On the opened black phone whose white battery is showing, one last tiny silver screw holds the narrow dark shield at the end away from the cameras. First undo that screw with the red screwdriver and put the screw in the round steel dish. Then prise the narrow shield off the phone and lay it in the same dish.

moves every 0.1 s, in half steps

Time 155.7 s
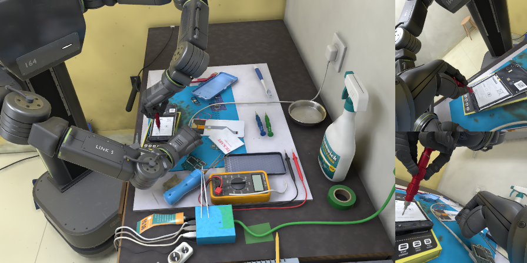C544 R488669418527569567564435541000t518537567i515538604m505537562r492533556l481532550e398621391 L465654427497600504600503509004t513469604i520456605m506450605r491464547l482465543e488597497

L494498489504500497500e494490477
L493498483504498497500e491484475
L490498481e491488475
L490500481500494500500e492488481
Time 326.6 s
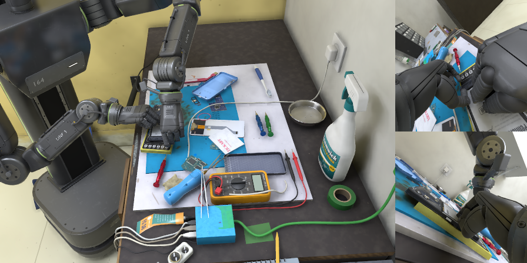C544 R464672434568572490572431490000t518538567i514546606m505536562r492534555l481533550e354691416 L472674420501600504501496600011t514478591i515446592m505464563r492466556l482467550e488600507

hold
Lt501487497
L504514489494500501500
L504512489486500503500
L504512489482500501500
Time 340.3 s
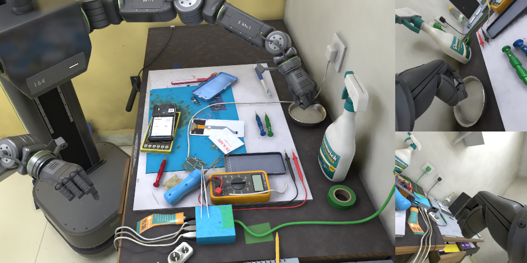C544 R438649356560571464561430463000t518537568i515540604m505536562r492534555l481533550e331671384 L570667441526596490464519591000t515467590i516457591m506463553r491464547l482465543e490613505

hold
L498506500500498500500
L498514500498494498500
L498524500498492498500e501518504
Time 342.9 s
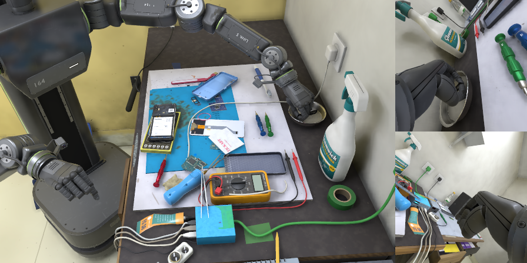C544 R438649356560571464561430463000t518537568i515540604m505536562r492534555l481533550e331671384 L570677441527596491458521588000t515467590i516457591m506463553r491464547l482465543e490619504

hold
L496498501
hold
hold
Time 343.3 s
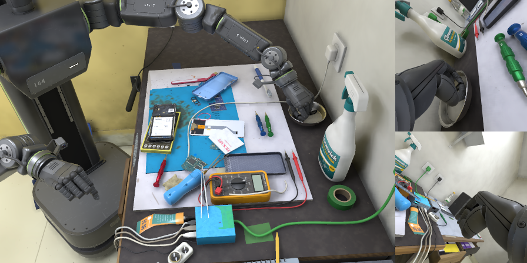C544 R438649356560571464561430463000t518537568i515540604m505536562r492534555l481533550e331671384 L570677441527596491458521589000t515467590i516457591m506463553r491464547l482465543e490619504

hold
Le498516502
Le499524508
Le500530510
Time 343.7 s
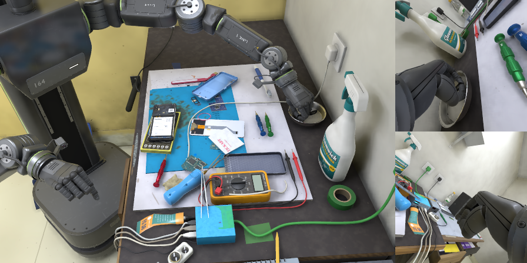C544 R438649356560571464561430463000t518537568i515540604m505536562r492534555l481533550e331671384 L570677440527596491458520589000t515467590i516457591m506463553r491464547l482465543e490620505

Le499530508
Le498534509
Le497536507
Le495538505
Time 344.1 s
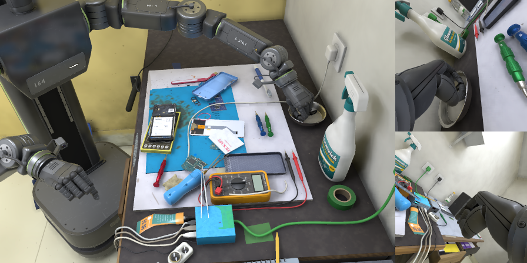C544 R438649356560571464561430463000t518537568i515540604m505536562r492534555l481533550e331671384 L570677440527596491458520589000t515467590i516457591m506463553r491464547l482465543e490625507

Le496538501
Le495538497
Le493540495
Le492540491
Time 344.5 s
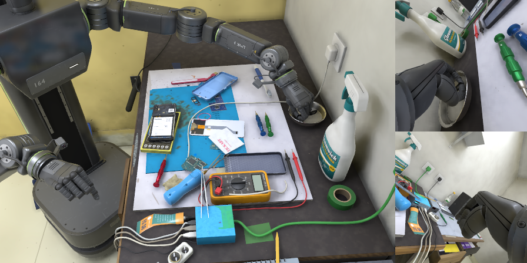C544 R438649356560571464561430463000t518537568i515540604m505536562r492534555l481533550e331671384 L570677441527596491458520589000t515467590i516457591m506463553r491464547l482465543e489631508

Le492540487
L498496500t502494498i501505498e489536484
Lt501498499i501502499e491528483
Lt500501500i500499500
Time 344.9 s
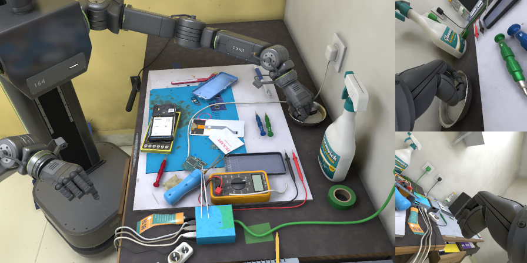C544 R438649356560571464561430463000t518537568i515540604m505536562r492534555l481533550e331671384 L570677441527596491458520589000t515467590i517457592m506463553r491464547l482465543e488637506

hold
Lt499502500i499498500
Lt500503500i500498500
Lt500505500i499495500
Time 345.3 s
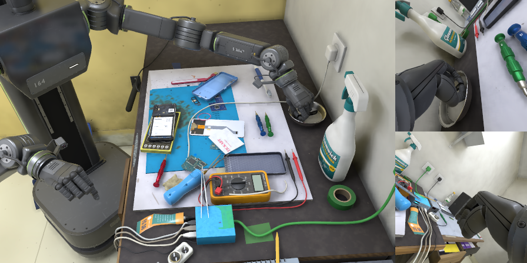C544 R438649356560571464561430463000t518537568i515540604m505536562r492534555l481533550e331671384 L570677441527596491458520589000t514469590i516455591m506463553r491464547l482465543e487637506

Lt500510501i499488500m500501504r500501504l500501501
Lt499512501i498488500m500501506r500501503l500502505
Lt499513501m500501507r500501506l500501504
Lt499511501i499496500m500500505r500501504
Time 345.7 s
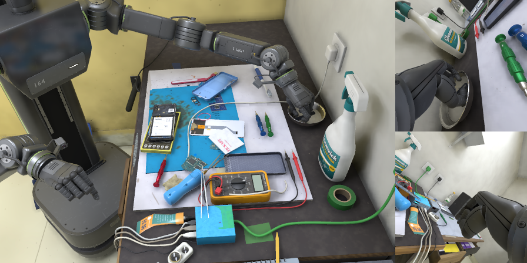C544 R438649356560571464561430463000t518537568i515540604m505536562r492534555l481533550e331671384 L570677440527596491458521589010t514477590i515444591m506464557r491465550l482467545e487637506

Lt501509501m500500504r500501504l501500503
Lt501508501r500500502l501501502
Lr500500502l501501502
Ll500500501
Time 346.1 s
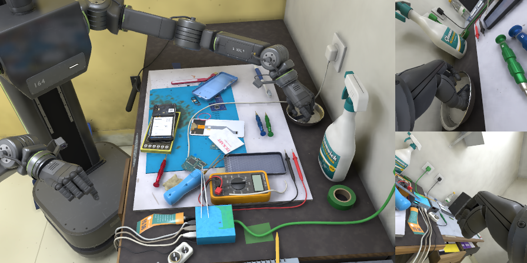C544 R438649356560571464561430463000t518537568i515540604m505536562r492534555l481533550e331671384 L570677440527596491458520589018t513483590i514442592m506464562r492466555l482467549e487637506

L496500503t502504500l500500501
Ll500500501
L496498503
L496496503t503503500
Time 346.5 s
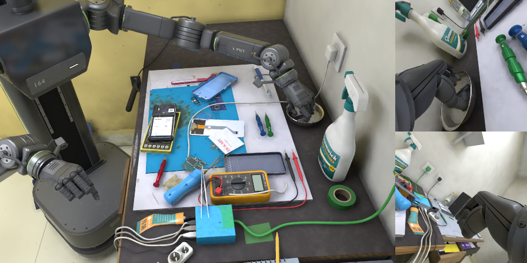C544 R438649356560572464561430463000t518537568i515540604m505536562r492534555l481533550e331671384 L570677440527596491458520589019t513484590i514442592m506464562r492466556l482467550e487637506

L496492503t503502500
L496488503t503501500
L496484503t502500500
L496482503t501499500
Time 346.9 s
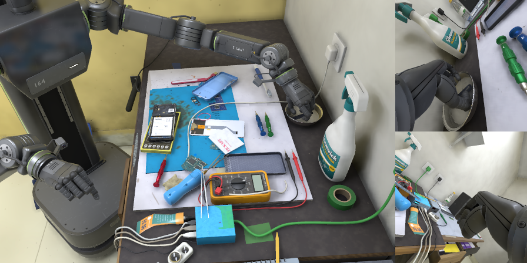C544 R438649356560571464561430463000t518537568i515540604m505536562r492534555l481533550e331671384 L570675441527596491458520589020t516485590i514442592m506464562r492466556l482467550e488637506

L498478500t498496500
L498472500t498495500
L498460500498494500500
L498448502494488501500t499497500
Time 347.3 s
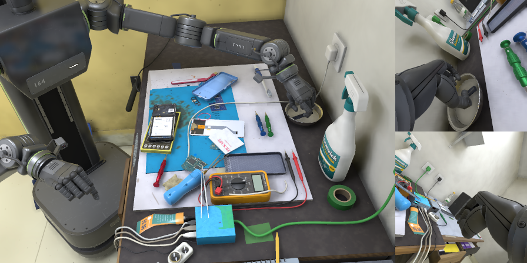C544 R438649356560571464561430463000t518537568i515540604m505536562r492534555l481533550e331671384 L570672441527596491458521588016t515481590i514442592m506464562r492466556l482467550e488635507

L501442504491478504500
L501446506489470506500
L503454506489466506500
L503458504487464506500e497514496
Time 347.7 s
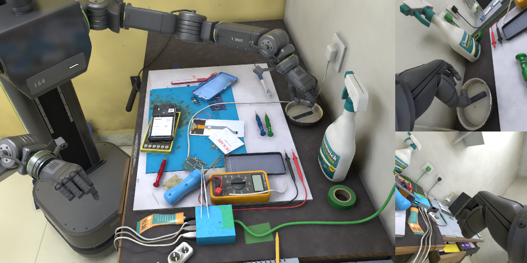C544 R438649356560571464561430463000t518537568i515540604m505536562r492534555l481533550e331671384 L570663441526596490445524580014t514479590i514442592m506464562r492466556l482467550e489633510

L502462502487464504500e486548468
L503466504487462506500e472572438
L506474511487460506500e464574417
L507480515487460508500e462558405
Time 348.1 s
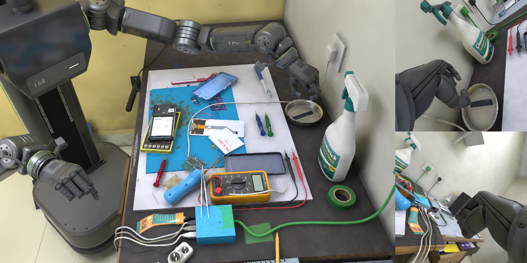C544 R438649356560572464561430463000t518537568i515540604m505536562r492534555l481533550e331671384 L571657441525596487430527566014t514479590i514442592m506464562r492466556l482467550e486641504

L505490515491466508500e467538421
L503496514495476505500e478520447
L502498510496488503500
L503496506496494503500
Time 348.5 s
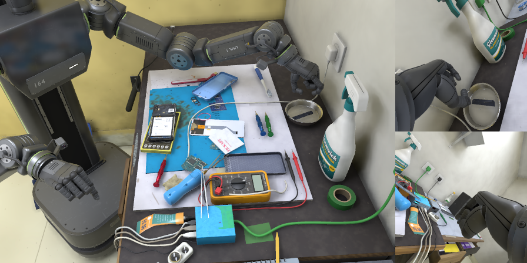C544 R438649356560571464561430463000t518537568i515540604m505536562r492534555l481533550e331671384 L572656443524596486420528554014t514479590i514442592m506464562r492466556l482467550e482646494

L503496506
hold
hold
hold
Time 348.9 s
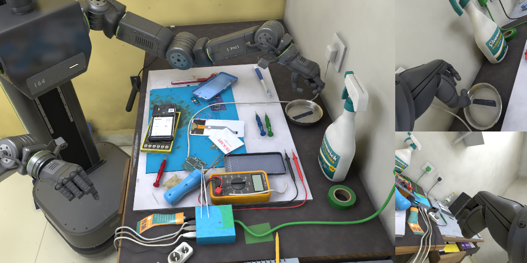C544 R438649356560571464561430463000t518537568i515540604m505536562r492534555l481533550e331671384 L573656443523596486419527552014t514479590i514442592m506464562r492466556l482467550e482646494

hold
hold
hold
hold
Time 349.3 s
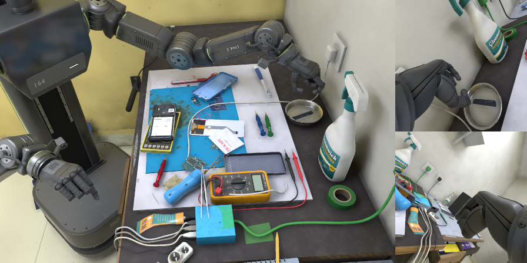C544 R438649356560571464561430463000t518537568i515540604m505536562r492534555l481533550e331671384 L573656443523596486419527552014t514479590i514442592m506464562r492466556l482467550e482646494

hold
hold
L498498500
hold
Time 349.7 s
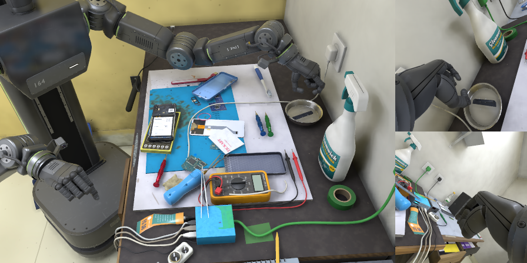C544 R438649356560571464561430463000t518537568i515540604m505536562r492534555l481533550e331671384 L573656443523596486419527553014t514479590i514442592m506464562r492466556l482467550e482646494

hold
hold
hold
hold
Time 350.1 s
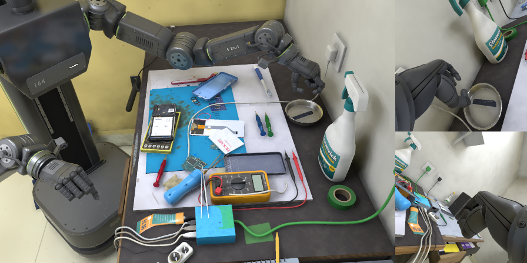C544 R438649356560571464561430463000t518537568i515540604m505536562r492534555l481533550e331671384 L573656443523596486419527552014t514479590i514442592m506464562r492466556l482467550e482645494

hold
hold
hold
hold
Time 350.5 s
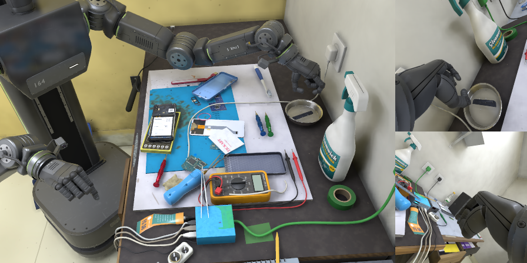C544 R438649356560571464561430463000t518537568i515540604m505536562r492534555l481533550e331671384 L573656443523596486419527553014t514479590i514442592m506464562r492466556l482467550e482645494

hold
hold
hold
hold
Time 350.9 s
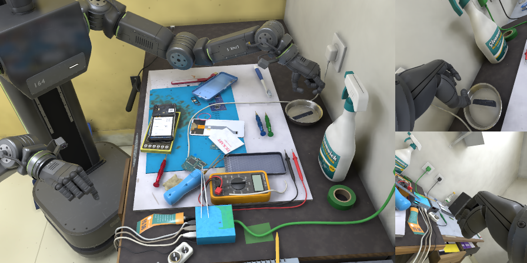C544 R438649356560571464561430463000t518537568i515540604m505536562r492534555l481533550e331671384 L573656443523596486419527552014t514479590i514442592m506464562r492466556l482467550e482645494

hold
hold
hold
hold
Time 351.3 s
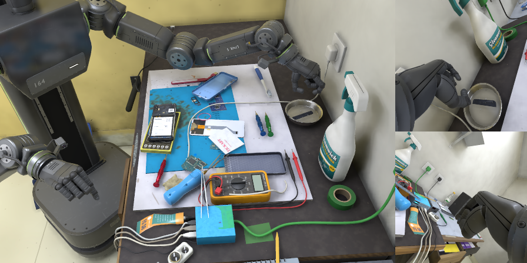C544 R438649356560571464561430463000t518537568i515540604m505536562r492534555l481533550e331671384 L573656443523596486419527552014t514479590i514442592m506464562r492466556l482467550e482645494

hold
hold
hold
hold
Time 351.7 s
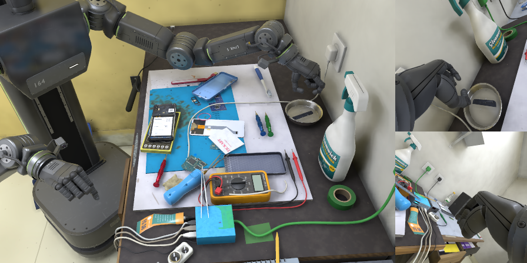C544 R438649356560571464561430463000t518537568i515540604m505536562r492534555l481533550e331671384 L573656443523596486419527552014t514479590i514442592m506464562r492466556l482467550e482645494

hold
hold
hold
hold
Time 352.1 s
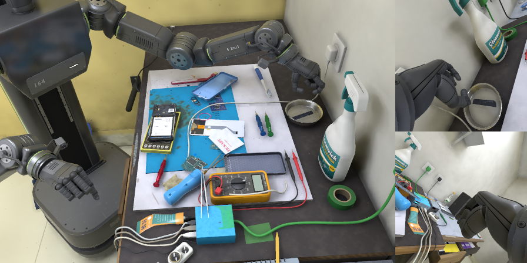C544 R438649356560571464561430463000t518537568i515540604m505536562r492534555l481533550e331671384 L573656443523596486419527552014t514479590i514442592m506464562r492466556l482467550e482645494

done
